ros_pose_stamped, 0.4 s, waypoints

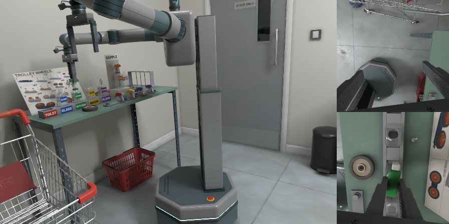R 746 -74 1034, 0 0 -100, 71 -70 0, 23. L 510 329 1217, 0 0 -100, 90 -43 0, 128. Base. Camera 105 1580 1222, 2 -96 -26, -100 0 -8
right_pose: {position: {x: 0.7460, y: -0.0743, z: 1.0339}, orientation: {x: -0.922, y: -0.386, z: -0.001, w: 0.002}}
right_gripper: {position: 0.0229}
left_pose: {position: {x: 0.5103, y: 0.3293, z: 1.2166}, orientation: {x: -0.846, y: -0.533, z: -0.001, w: 0.000}}
left_gripper: {position: 0.1280}
base: {forward: 0.0000, left: 0.0000, turn_left: 0.000}

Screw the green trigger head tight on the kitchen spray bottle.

right_pose: {position: {x: 0.7453, y: -0.0753, z: 1.0330}, orientation: {x: -0.990, y: 0.140, z: 0.000, w: -0.002}}
right_gripper: {position: 0.0001}
left_pose: {position: {x: 0.5102, y: 0.3293, z: 1.2167}, orientation: {x: -0.846, y: -0.534, z: 0.002, w: 0.000}}
base: {forward: -0.0002, left: 0.0003, turn_left: 0.000}
